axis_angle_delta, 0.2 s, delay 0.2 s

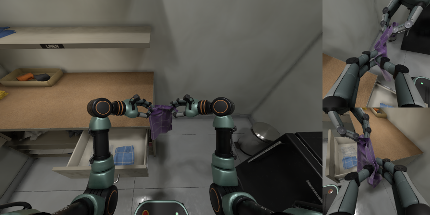R 532 -51 1013, 41 76 -50, 91 -32 25, 0, tips 0 -6 146, 12 4 147, -12 4 148. L 527 51 1017, 45 -72 -53, -89 -37 -26, 0, tips 0 7 146, 12 -4 148, -12 -4 146. Base. Head 0 48. Camera 132 0 1465, 67 0 -74, 0 -100 0

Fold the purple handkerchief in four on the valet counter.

right position: -0.1 0.0 0.3; rotation: -0.02 0.44 -0.90 1.3; thumb: 0.0 2.8 -1.7; index: 0.0 -2.2 -1.2; middle: 0.0 -2.4 -1.3
left position: 0.0 0.0 0.0; rotation: 0.84 -0.23 0.50 0.1; thumb: 0.0 -2.0 -1.1; index: 0.0 1.7 -0.9; middle: 0.0 1.3 -0.7
base: 0.0 0.0 0.0
